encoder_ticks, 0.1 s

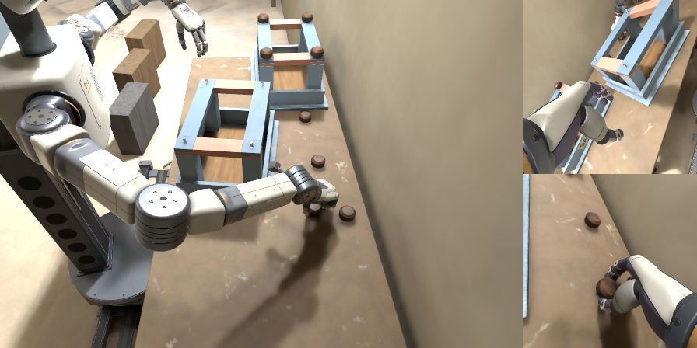R joints 83 52 -100 72 101 -38 -16, 672 -334 19, 0 0 -100, 87 50 0, 41, tips 15 19 124, 24 74 126, 7 75 125, -10 40 66, -21 39 60. L joints 57 75 -31 126 100 -80 -1, 419 260 242, 0 0 -100, -65 76 0, 63, tips 15 -8 124, 24 -86 126, 6 -86 126, -10 -40 66, -21 -39 60. Torso joints 549. Camera 380 -898 821, 16 67 -73, 97 -24 -1
2998,2644,909,2862,3199,1614,1861,41,15,19,124,24,74,126,7,75,125,-10,40,66,-21,39,60,2698,2901,1696,3481,3187,1142,2040,63,15,-8,124,24,-86,126,6,-86,126,-10,-40,66,-21,-39,60,549

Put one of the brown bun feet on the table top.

2998,2644,909,2862,3199,1614,1861,26,16,23,124,23,74,125,7,74,125,-10,40,65,-21,39,59,2698,2901,1696,3481,3186,1141,2040,63,15,-8,124,24,-85,126,6,-85,126,-10,-40,66,-22,-39,60,549
